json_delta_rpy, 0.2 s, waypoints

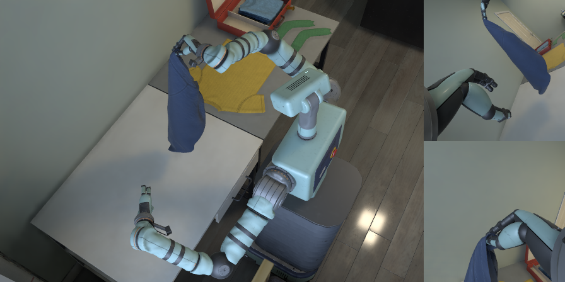R 534 43 814, 70 26 -67, 64 -64 42, 0, tips 13 34 105, 18 45 106, 2 40 103. L 414 465 507, 37 -44 -82, -53 63 -57, 53, tips 13 -7 105, 18 -72 105, 3 -72 105. Base. Camera -186 842 1955, 31 -41 -86, -85 -53 -6

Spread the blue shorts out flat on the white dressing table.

{"right": {"position": {"x": -0.8, "y": -1.0, "z": 0.4}, "rotation": {"roll": -5.1, "pitch": -3.7, "yaw": -1.3}, "thumb": {"thumb_x": 4.5, "thumb_y": 33.1, "thumb_z": -18.9}, "index": {"index_x": -3.1, "index_y": -25.4, "index_z": -13.6}, "middle": {"middle_x": 1.8, "middle_y": -6.7, "middle_z": -3.6}}, "left": {"position": {"x": -0.1, "y": -0.1, "z": 0.1}, "thumb": {"thumb_x": 0.1, "thumb_y": 0.3, "thumb_z": 0.0}, "index": {"index_x": 0.0, "index_y": -0.4, "index_z": 0.0}, "middle": {"middle_x": -0.2, "middle_y": -0.4, "middle_z": 0.0}}, "base": {"forward": 0.2, "left": 0.1, "turn_left": 0.0}}
